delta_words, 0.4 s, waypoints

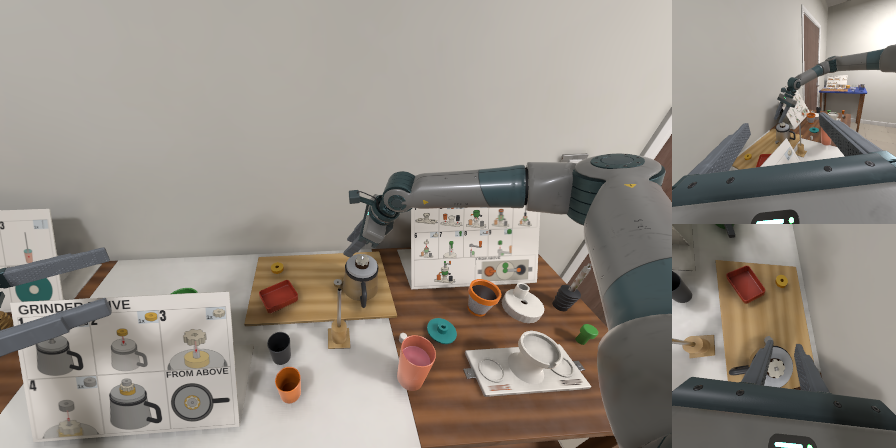R 43 544 632, -39 87 31, 23 -24 94, 40. L -354 324 298, 82 9 56, 57 -7 -82, 128. Base. Camera 725, 0 59 80, 100 0 0

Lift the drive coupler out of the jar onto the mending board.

R right 15 up 1 near 1 cw 22 tipleft 10 open 6 L right 0 B500500500
